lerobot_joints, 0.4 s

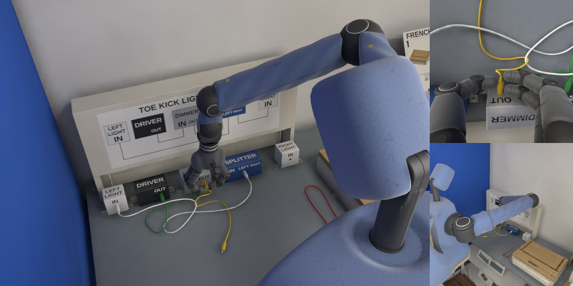R joints 101 22 -115 99 -62 6 83, 773 -15 33, 3 10 -99, 11 99 10, 10, tips 0 -18 158, 15 13 159, -15 16 159. Torso joints 631. Base. Camera -168 310 1030, 73 -28 -63, -40 -91 -6
{"j1.pos": 101.0, "j2.pos": 22.2, "j3.pos": -114.6, "j4.pos": 99.2, "j5.pos": -62.3, "j6.pos": 6.1, "j7.pos": 82.8, "grip.pos": 7, "thumb_x.pos": 0.0, "thumb_y.pos": -18.0, "thumb_z.pos": 158.5, "index_x.pos": 15.2, "index_y.pos": 12.9, "index_z.pos": 159.2, "middle_x.pos": -15.2, "middle_y.pos": 16.4, "middle_z.pos": 159.5, "t1.pos": 631.3, "forward.pos": 0.0, "left.pos": 0.0, "turn_left.pos": 0.0}

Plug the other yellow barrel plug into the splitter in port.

{"j1.pos": 101.7, "j2.pos": 22.5, "j3.pos": -114.1, "j4.pos": 99.8, "j5.pos": -63.0, "j6.pos": 6.7, "j7.pos": 83.1, "grip.pos": 16, "thumb_x.pos": 0.0, "thumb_y.pos": -24.1, "thumb_z.pos": 158.7, "index_x.pos": 15.2, "index_y.pos": 22.9, "index_z.pos": 160.2, "middle_x.pos": -15.2, "middle_y.pos": 22.4, "middle_z.pos": 160.4, "t1.pos": 631.4, "forward.pos": 0.0, "left.pos": 0.0, "turn_left.pos": 0.0}
